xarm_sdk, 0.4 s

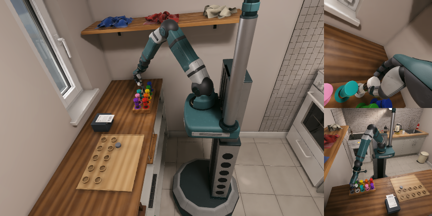R 530 -372 163, 0 1 -100, 77 -64 -1, 29, tips 15 24 124, 21 67 125, 4 68 126. Base. Camera 118 817 870, 16 -76 -62, -99 -13 -10
arm.set_servo_cartesian([529.8, -372.3, 162.8, -179.6, -0.1, 50.0])
arm.set_gripper_position(254)
arm.move_thumb(15.1, 23.7, 124.4)
arm.move_index(20.6, 67.1, 125.4)
arm.move_middle(3.9, 67.7, 125.5)
base.move(0.0, 0.0, 0.0)

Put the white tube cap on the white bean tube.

arm.set_servo_cartesian([530.3, -383.2, 146.0, -180.2, 0.1, 49.5])
arm.set_gripper_position(122)
arm.move_thumb(14.8, 30.6, 123.2)
arm.move_index(20.3, 64.8, 125.0)
arm.move_middle(4.2, 63.9, 124.4)
